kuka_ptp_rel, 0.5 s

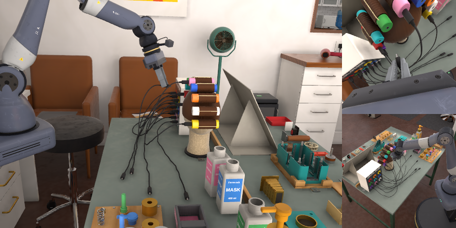R joints 29 33 79 -18 51 47, 508 -308 261, 15 -35 -92, -92 -39 0, 12. Torso joints 524. Base. Camera -439 -1042 545, 76 56 -32, 60 -80 4

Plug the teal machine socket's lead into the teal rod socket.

PTP_REL {A1 1.32, A2 3.30, A3 -4.79, A4 4.75, A5 -1.40, A6 -13.54}
GRIP(0.2)
